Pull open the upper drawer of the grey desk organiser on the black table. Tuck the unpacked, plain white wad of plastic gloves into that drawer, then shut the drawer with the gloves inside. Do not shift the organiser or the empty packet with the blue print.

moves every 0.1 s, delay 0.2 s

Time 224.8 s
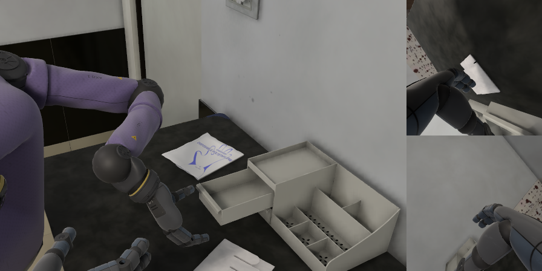C531 R470595341538506592592490463083t517489604i526592607m507592607e387653289 L495648412573543553473447580083t517511604i526408607m507408607e464617479

L502504491477485496500
L501505489476485497500
L500506487476485498500
L499506487479488499500
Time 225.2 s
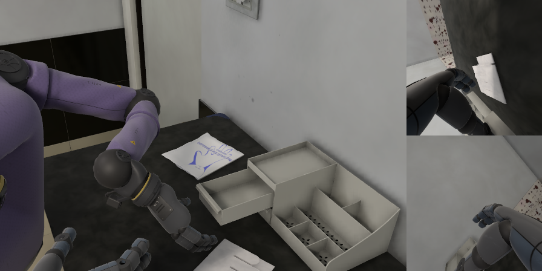C531 R470596341538506592592491463083t517489604i526592607m507592607e387654289 L496650408563558552450479584083t517511604i526408607m507408607e461624478

L499505489483491499500
L499503493489494500500
hold
hold
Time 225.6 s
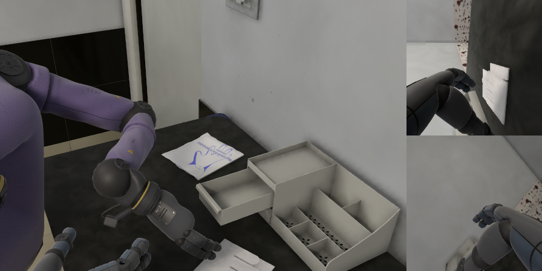C531 R470596341538506592592491463083t517489604i526592607m507592607e387653289 L496653403556570544438500578083t517511604i526408607m507408607e459630476

Lt503500500i500501500m500501500
Lt512499500i500502500m500502500
hold
hold
hold
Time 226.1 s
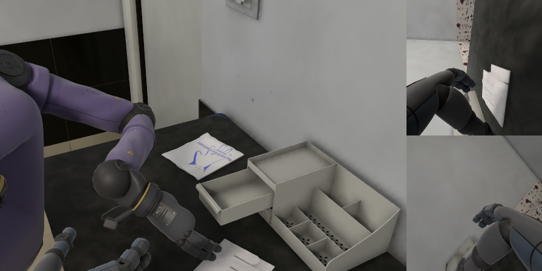C531 R470596341538506592592490463083t517489604i526592607m507592607e387653289 L496653403555571544438500578083t521511604i526409607m507409607e459630476

hold
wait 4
L502506501
L506515502e498502504
L509524504e496504505
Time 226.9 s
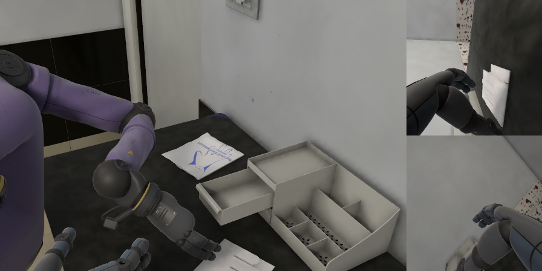C531 R470596341538506592592490463083t517489604i526592607m507592607e387653289 L496653403556571544438501578083t529510604i526410607m507410607e459630476

L510527504e494507505
L506524503e494507503
L502517501e496505501
L500511501
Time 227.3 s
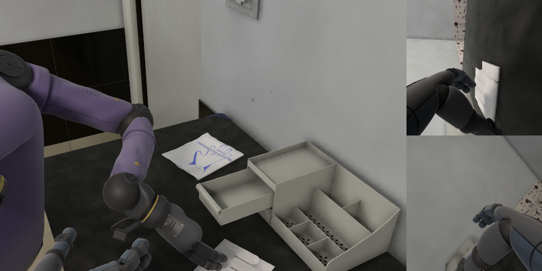C531 R470596341538506592592491463083t517489604i526592607m507592607e387654289 L500664405555571544437500578083t529510604i526410607m507410607e457633478

L499506500
hold
L499503500500500500500
hold
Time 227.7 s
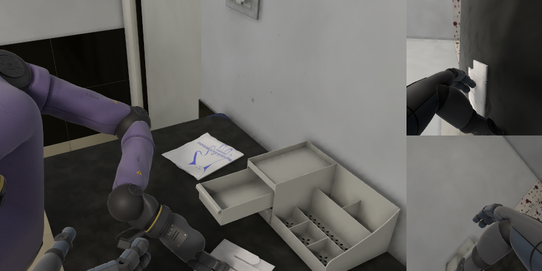C531 R470595341538506592592490463083t517489604i526592607m507592607e387653289 L501668405556571544437502578083t529510604i526410607m507410607e456634478

hold
Lt502498501i500506500m500506500
Lt509499500i500517501m500517501
Lt511498499i500520501m500520501
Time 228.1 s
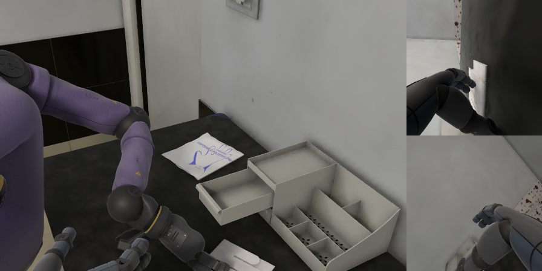C531 R470596341538506592592491463083t517489604i526592607m507592607e387654289 L501668405557570543437503578083t529510604i526411607m507411607e456634478

Lt513500498i500519500m500519500
Lt508493500i500519497m500519497
Lt507492500i500519496m500519496
Li500516496m500516496
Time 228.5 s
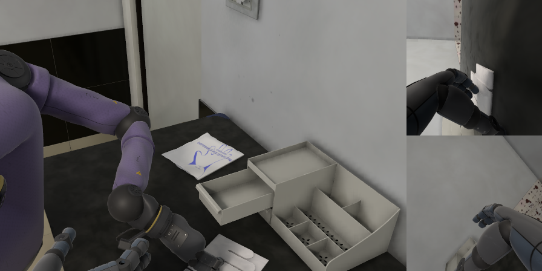C531 R470596341538506592592490463083t517489604i526592607m507592607e387653289 L501668404556570543438502578061t532511604i526434607m507434607e456634478

Li500514496m500514496
Lt508492500i500513496m500513496
Li500513495m500513495
Li500510496m500510496
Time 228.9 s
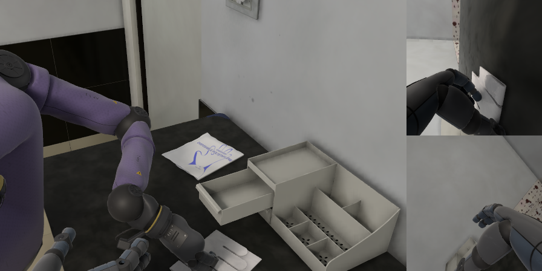C531 R470596341538506592592490463083t517489604i526592607m507592607e387654289 L501668405555571544438500578040t531509604i526454602m507454602e456634478

hold
L499501502i500502499
L498492504
L495483508499502499500
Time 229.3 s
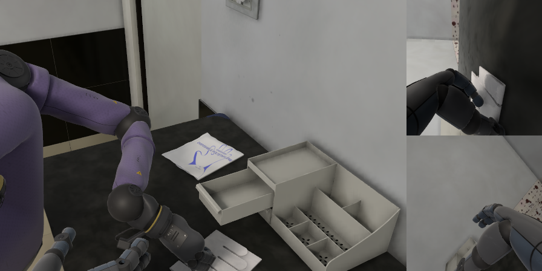C531 R470596341538506592592491463083t517489604i526592607m507592607e387654289 L500668405555571545438500578028t532508604i526464598m507464598e456634478

L491484515499505499500
L488492520499508499500
L491498514
L496499505
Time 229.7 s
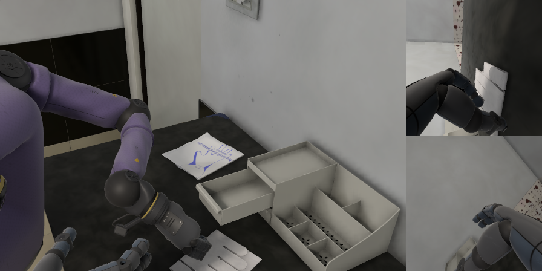C531 R470595341538506592592490463083t517489604i526592607m507592607e387653289 L497663410559571540443501582023t539502604i526464598m507464598e454630487

hold
L500498500500500500500t500499500
hold
L499499500t499502500i500491507m500491507
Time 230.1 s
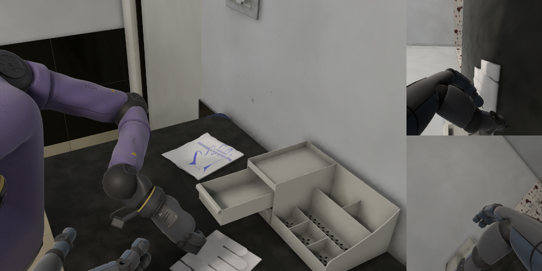C531 R470596341538506592592491463083t517489604i526592607m507592607e387653289 L497663412559571539444501583023t539502604i526464598m507464598e453629488

Lt492505502i500484508m500484508
Lt491505501i500485506m500485506
Lt492506500i500482506m500482506
Li500481504m500481504
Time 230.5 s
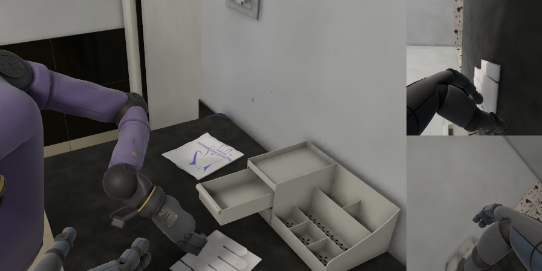C531 R470596341538506592592490463083t517489604i526592607m507592607e387653289 L497663412559571539444501583040t533506605i526450605m507450605e453629488

Lt498503499i500481503m500481503
Lt499501500i500482501m500482501
Li500483499m500483499
Li500485498m500485498
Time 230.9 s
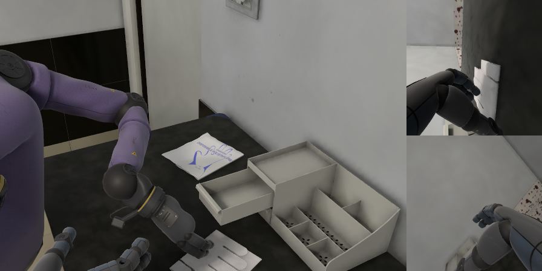C531 R470596341538506592592490463083t517489604i526592607m507592607e387653289 L497663412559571539444501583067t529510604i526428610m507428610e453629488

Li500488497m500488497
hold
hold
L499503500
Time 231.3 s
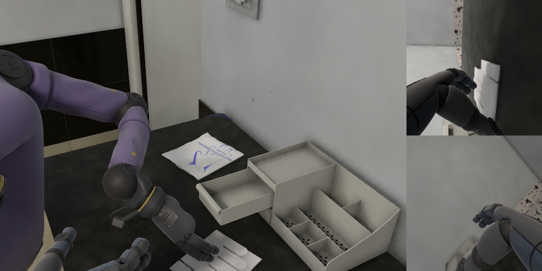C531 R470596341538506592592490463083t517489604i526592607m507592607e387653289 L497663412559571539444501583083t529510604i526411607m507411607e453629488

L499508500
L499511501
L499510501
L499505500
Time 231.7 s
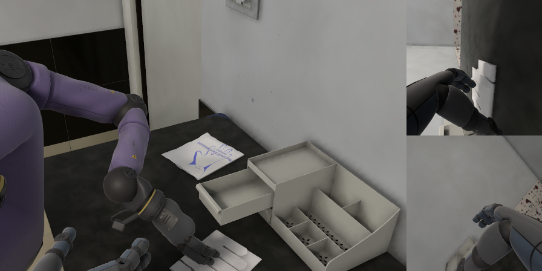C531 R470596341538506592592491463083t517489604i526592607m507592607e387653289 L497667412559571539444501583083t529510604i526410606m507410606e452631488

L499501500
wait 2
Lt498493501i500506500m500506500
Lt497485502i500518501m500518501
Lt497474503i500520501m500520501
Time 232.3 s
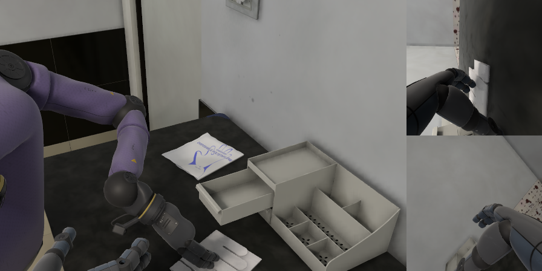C531 R470596341538506592592490463083t517489604i526592607m507592607e387653289 L497668412559571538444502583083t529510605i526411606m507411606e452631488

Lt498465500i500518500m500518500
Lt500465496i500519497m500519497
Lt502470493i500518496m500518496
Lt502481494i500516496m500516496
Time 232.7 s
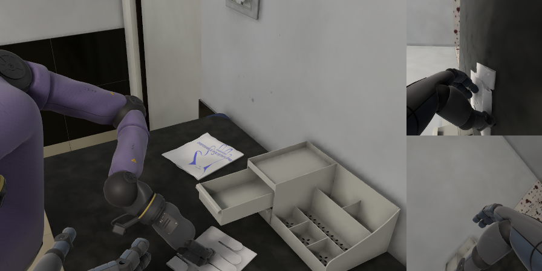C531 R470596341538506592592490463083t517489604i526592607m507592607e387653289 L497668411560571538444502583033t525480608i526431607m507431607e452631488

Li500514496m500514496
Li500514496m500514496
Li500514496m500514496
Li500514495m500514495
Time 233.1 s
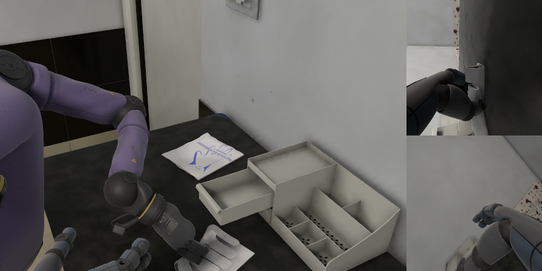C531 R470596341538506592592491463083t517489604i526592607m507592607e387653289 L497668412559571538444501583005t525466605i526445605m507445605e452631488

Li500514494m500514494
Li500515494m500515494
Lt501483493m500514493
Lt501475488m500514493
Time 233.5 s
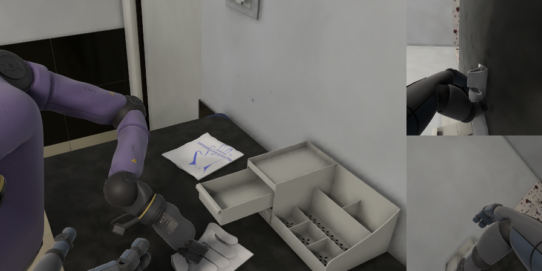C531 R470596341538506592592490463083t517489604i526592607m507592607e387653289 L497668412559571539444501583004t526470606i526450604m507450604e452631488

Lt503475488
Li500512494
Lt501475489
L498499500t500475489
L493495497t499475489
L488491494
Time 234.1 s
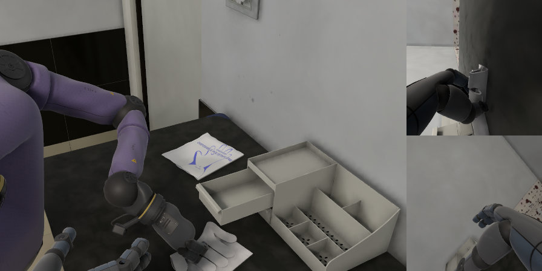C531 R470596341538506592592490463083t517489604i526592607m507592607e387653289 L496668412559571539444501583003t526470605i526451605m507451605e452631488

L483485490
L481479489e508499489
L482472491500501500500e510495490
L485464494e511491492
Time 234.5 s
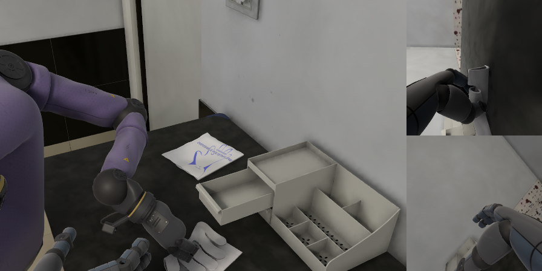C531 R470596341538506592592491463083t517489604i526592607m507592607e387654289 L490662408559571539445501583003t526470605i526451605m507451605e453632485

L491457499500502501500
L497452504499502501500
L500450506499502501500
L501449507500503501500
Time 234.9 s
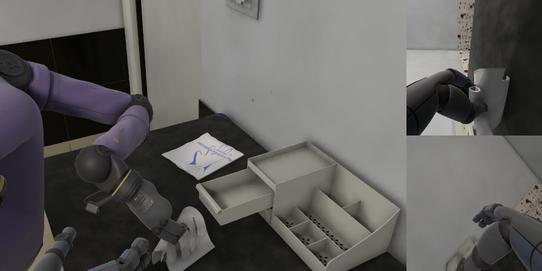C531 R470595341538506592592490463083t517489604i526592607m507592607e387654289 L486645407560571537447501585003t526470605i526451605m507451605e458626484

L503451510500503502500
L508455515499502502500
L515465522499502501500e495475524
L522476529500502501500
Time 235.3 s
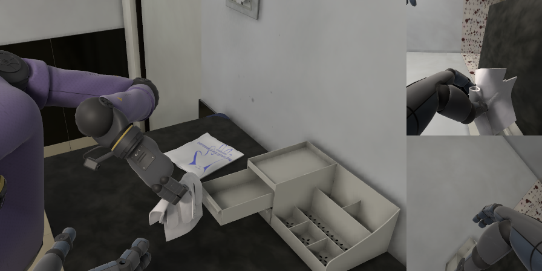C531 R470596341538506592592490463083t517489604i526592607m507592607e387654289 L488625412559573534451500587003t526470605i526451605m507451605e461615487

L527487534500502500500
L529496535
L529501535499501500500
L527501532
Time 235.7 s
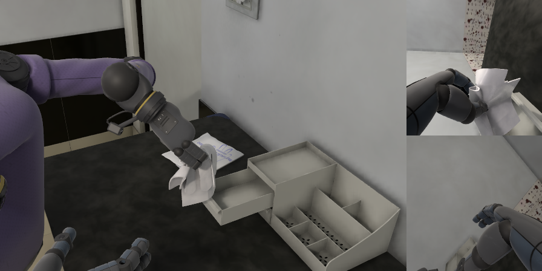C531 R470596341538506592592490463083t517489604i526592607m507592607e387654289 L499619425560574532453500588003t526470605i526451605m507451605e453608501

L522500526500501500500
L515500518
L507499509
L501499503
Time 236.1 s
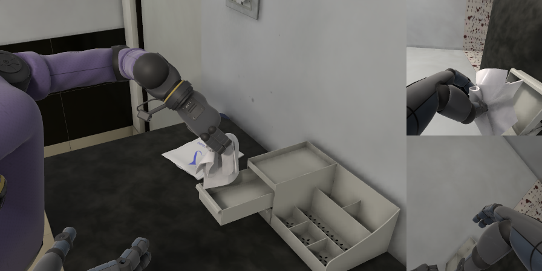C531 R470596342538506592592490463083t517489604i526592607m507592607e388654289 L510620437560574530454500589003t526470605i526451605m507451605e446605509

hold
hold
hold
hold
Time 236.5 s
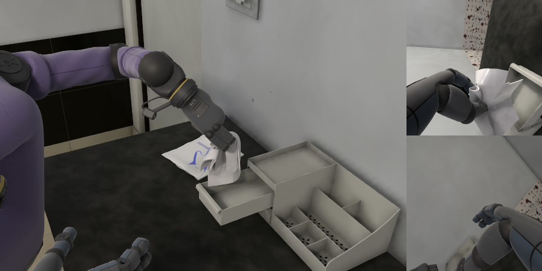C531 R470596342538506592592490463083t517489604i526592607m507592607e388654289 L510620437560574531454500589003t526470605i526451605m507451605e445605510

L498499498
hold
L499499499
hold
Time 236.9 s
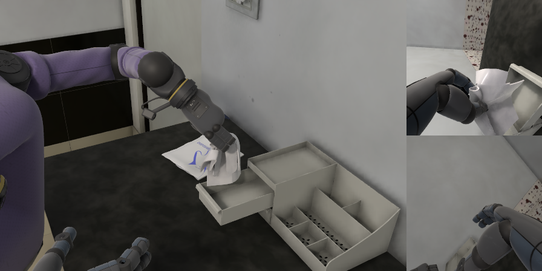C531 R470596342538506592592490463083t517489604i526592607m507592607e388654289 L510620437560574531454500589003t526470605i526451605m507451605e445605509

hold
hold
hold
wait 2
L503503499
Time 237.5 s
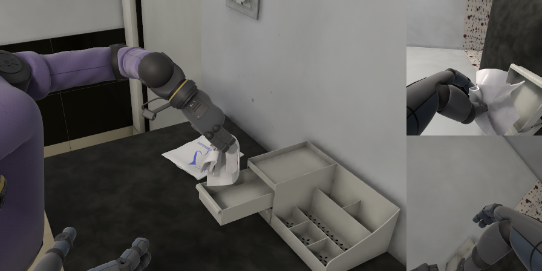C531 R470596341538506592592490463083t517489604i526592607m507592607e387654289 L510620437560574531454500589003t526470605i526451605m507451605e445605509

L509507498
L514512497
L515516497
L511520498
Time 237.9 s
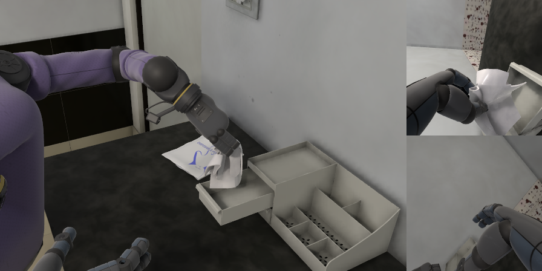C531 R470596341538506592592491463083t517489604i526592607m507592607e387654289 L514623436560574531454500589003t526470605i526451605m507451605e447607508

R498498500 L505523498501501499500
L501524498
L500524499
L500524500500500499500
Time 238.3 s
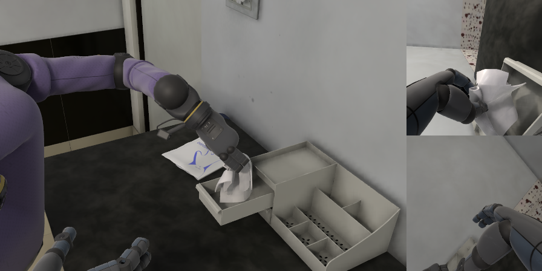C531 R470595342538506592592490463083t517489604i526592607m507592607e388654289 L518634435560574531455500589003t526470605i526451605m507451605e447611506

L501523501501500499500
L502519503501500499500
L502517505501500498500
L503516507
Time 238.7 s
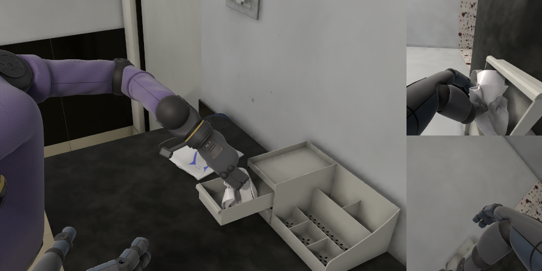C531 R470595341538506592592490463083t517489604i526592607m507592607e388654289 L519644436561573531455500589003t526470605i526451605m507451605e445615507

L503515508501500499500e498501502
L502512507
L502507505500500499500
L501503502500500499500
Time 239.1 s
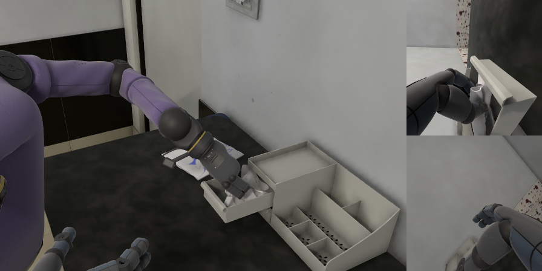C531 R470596341538506592592491463083t517489604i526592607m507592607e388654289 L520651439563571532455500589003t526470605i526451605m507451605e444615508

hold
L499499500
hold
hold
hold
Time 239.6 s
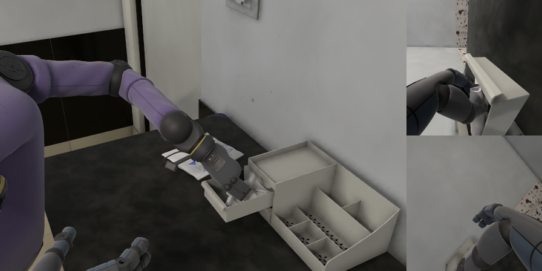C531 R470595342538506592592490463083t517489604i526592607m507592607e388654289 L521652439563571532455500589003t526470605i526451605m507451605e443616508

L499498500
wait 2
L496498496500506500500
L493498492500511500500
L492499490500513500500
L492500491500513500500
L495499495500508500500
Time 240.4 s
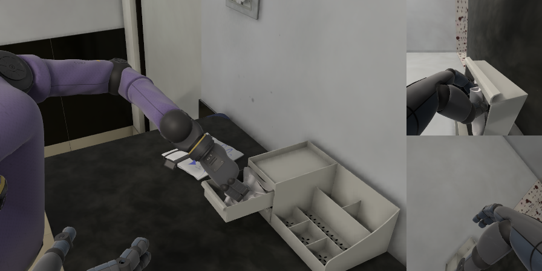C531 R470595342538506592592490463083t517489604i526592607m507592607e388654289 L519652437566571525464500593003t526470605i526451605m507451605e442614509

hold
hold
hold
Lt499482493i500505499m500506499
